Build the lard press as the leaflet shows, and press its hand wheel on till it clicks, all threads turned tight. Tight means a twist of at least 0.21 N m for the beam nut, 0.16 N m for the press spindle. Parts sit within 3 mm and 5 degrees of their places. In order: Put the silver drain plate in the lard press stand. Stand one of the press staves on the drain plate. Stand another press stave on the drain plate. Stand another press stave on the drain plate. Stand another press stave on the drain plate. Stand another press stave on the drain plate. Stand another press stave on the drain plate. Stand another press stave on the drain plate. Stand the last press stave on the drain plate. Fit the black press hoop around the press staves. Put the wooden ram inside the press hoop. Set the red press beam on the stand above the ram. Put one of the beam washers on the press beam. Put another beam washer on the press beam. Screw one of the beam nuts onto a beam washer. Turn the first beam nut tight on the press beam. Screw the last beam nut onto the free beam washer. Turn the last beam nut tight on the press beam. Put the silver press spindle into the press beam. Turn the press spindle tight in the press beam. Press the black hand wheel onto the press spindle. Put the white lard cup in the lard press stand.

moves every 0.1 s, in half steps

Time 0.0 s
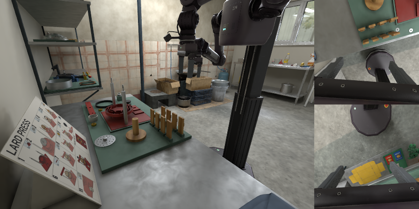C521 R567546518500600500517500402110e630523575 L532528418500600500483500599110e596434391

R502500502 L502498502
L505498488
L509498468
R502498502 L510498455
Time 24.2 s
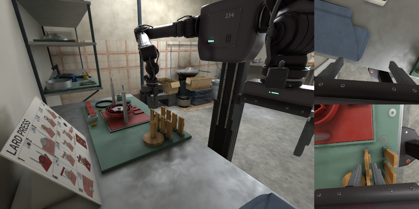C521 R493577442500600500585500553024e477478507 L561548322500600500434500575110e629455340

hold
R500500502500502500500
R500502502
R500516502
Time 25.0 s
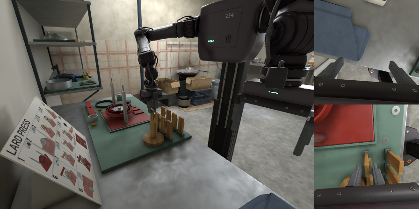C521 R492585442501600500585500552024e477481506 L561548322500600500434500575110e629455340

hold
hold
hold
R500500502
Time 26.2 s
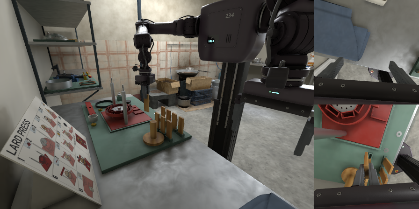C521 R481563446500600500556500583009e478467515 L561548322500600500434500575110e629456340

R409466530500396500500
R411476532500398502500
R413482532500398502500
R415486530500398502500
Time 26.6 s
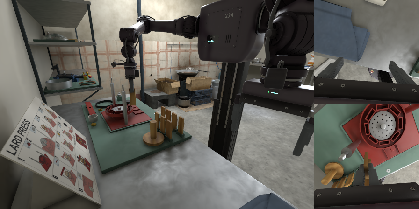C521 R461557452500600500481500598009e479463519 L561548322500600500434500575110e629455340

R415490530500396500500e497486486
R413494530500396500500e497480482
R413498530498398502500
R413506530498396502500
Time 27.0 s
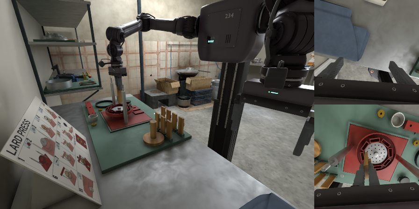C521 R441556458500600500417500556009e479460517 L561548322500600500434500575110e629455340

R413516530500394502500
R425528525500408502500
R445538519500432502500e488528457
R468532511500460502500
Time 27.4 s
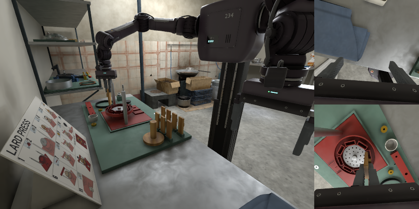C521 R424562463500600500400500492009e477462509 L561548322500600500434500575110e629455340

R490516506500484500500
hold
R506496502
hold
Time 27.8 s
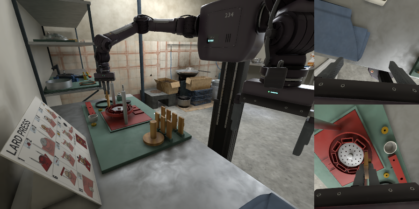C521 R422564464500600500401500484009e476463507 L561548322500600500434500575110e629455340

R504500502
R506504500
R506506500e498514498
R506506502500500502500e500520496
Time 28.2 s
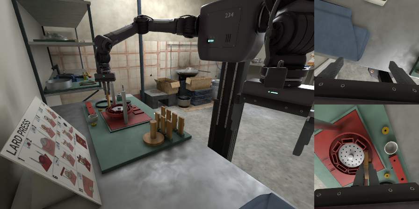C521 R423565464500600500401500485009e476465508 L561548322500600500434500575110e629455340

R506508504
R504510502
R502518500
R502526500
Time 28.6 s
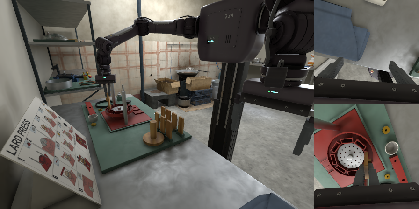C521 R423568464499600500401499485009e476467508 L561548322500600500434500575110e629455340

R504522500
R504508502
hold
hold
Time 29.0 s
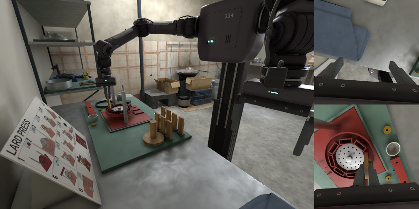C521 R423571464499600500401499484009e476468507 L561548322500600500434500575110e629455340

R502500502500500500512
hold
hold
hold
